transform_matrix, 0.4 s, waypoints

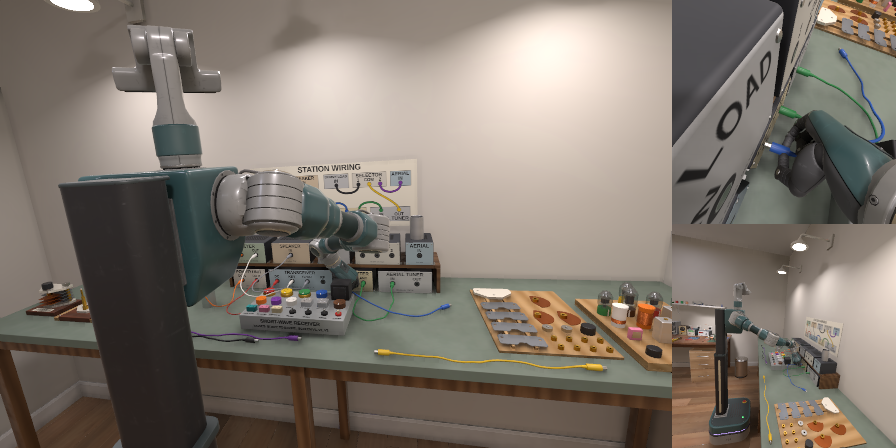R 663 -172 27, 37 23 -90, -4 -96 -26, 2, tips 16 35 106, 18 58 108, 6 46 61, -10 44 55, -22 42 50. Base. Camera -463 -385 529, 96 20 -21, 19 -98 -6
matrix: 0.927 -0.038 0.373 0.663 -0.132 -0.964 0.230 -0.172 0.351 -0.262 -0.899 0.027; gripper: 0.002; thumb: 0.016 0.035 0.106; index: 0.018 0.058 0.108; middle: 0.006 0.046 0.061; ring: -0.010 0.044 0.055; little: -0.022 0.042 0.050
base: 0.000 0.000 0.000

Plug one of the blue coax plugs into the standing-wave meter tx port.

matrix: 0.927 -0.037 0.373 0.667 -0.131 -0.964 0.231 -0.170 0.352 -0.263 -0.898 0.029; gripper: 0.000; thumb: 0.020 0.055 0.094; index: 0.023 0.038 0.095; little: -0.022 0.042 0.051
